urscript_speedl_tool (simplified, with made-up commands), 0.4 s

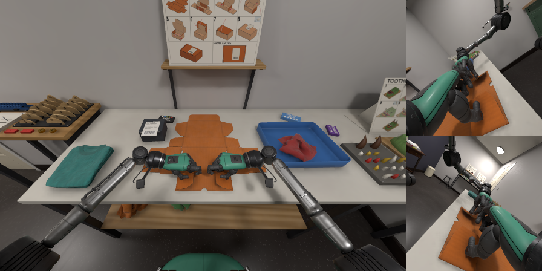R 50 505 292, -51 86 -1, -86 -51 0, 21, tips 17 22 107, 17 72 107, 6 43 75, -10 40 66, -21 39 59. L -40 507 291, 51 86 0, -86 51 -1, 21, tips 17 -22 106, 17 -72 108, 6 -44 74, -10 -40 66, -22 -39 60. Base. Head 0 38. Camera 535, 0 69 73, 100 0 0

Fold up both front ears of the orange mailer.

right: speedl(in_tool([0.007, -0.049, -0.173, 0.91, 0.00, -0.01]), a=5)
right: rq_move(199)
right: set_thumb([-0.001, 0.001, -0.001])
right: set_index([0.000, 0.000, 0.000])
right: set_middle([0.000, 0.000, 0.000])
right: set_ring([0.000, 0.000, 0.000])
right: set_little([0.000, 0.000, 0.000])
left: speedl(in_tool([0.003, 0.050, -0.176, -0.91, 0.00, 0.00]), a=5)
left: rq_move(201)
left: set_thumb([0.000, -0.004, 0.000])
left: set_index([0.000, 0.005, -0.001])
left: set_middle([0.000, 0.000, 0.000])
left: set_ring([0.000, 0.000, 0.000])
left: set_little([0.000, 0.000, 0.000])
set_base([0.000, 0.000, 0.000])
set_head([0.00, 0.00])
